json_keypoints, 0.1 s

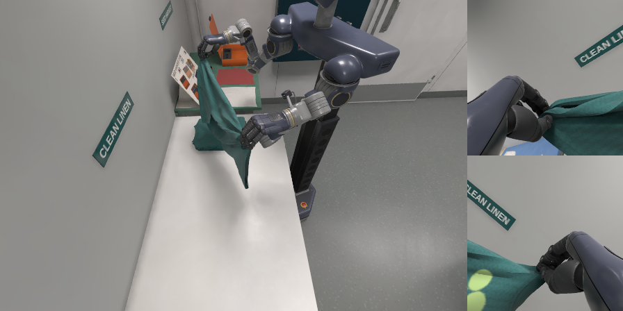R 443 -304 529, 63 1 -77, 77 1 63, 0, tips 15 53 119, 22 55 125, 3 56 125, -13 51 122, -28 53 110. L 454 285 525, 63 -3 -78, -78 3 -63, 0, tips 14 -44 122, 18 -60 126, 4 -59 126, -13 -52 122, -28 -54 109. Base. Camera 626 716 1030, -17 -60 -78, -94 34 -5
{"right": {"points": [367.1, -304.8, 621.2, 435.5, -303.7, 522.2, 450.9, -303.5, 534.8], "thumb": [14.6, 52.8, 119.1], "index": [21.7, 54.7, 124.9], "middle": [3.0, 56.3, 125.0], "ring": [-12.6, 50.7, 122.0], "little": [-27.8, 52.6, 109.6]}, "left": {"points": [379.0, 288.4, 618.4, 446.2, 285.5, 518.5, 462.0, 284.9, 531.2], "thumb": [14.4, -44.0, 121.9], "index": [18.4, -59.6, 125.9], "middle": [4.1, -58.8, 125.7], "ring": [-12.8, -51.9, 121.5], "little": [-27.6, -54.4, 109.1]}, "base": [0.0, 0.0, 0.000]}

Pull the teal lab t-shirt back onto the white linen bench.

{"right": {"points": [368.1, -304.1, 624.9, 437.4, -304.1, 526.4, 452.8, -304.2, 539.2], "thumb": [18.8, 67.2, 110.5], "index": [19.8, 39.5, 117.9], "middle": [4.2, 48.3, 121.0], "ring": [-12.6, 51.1, 122.0], "little": [-27.6, 53.1, 109.6]}, "left": {"points": [370.0, 301.6, 624.5, 439.2, 301.4, 526.0, 454.6, 301.2, 538.9], "thumb": [18.6, -67.0, 110.0], "index": [19.5, -39.9, 118.0], "middle": [4.1, -50.5, 122.1], "ring": [-12.8, -52.7, 121.6], "little": [-27.6, -54.3, 109.1]}}
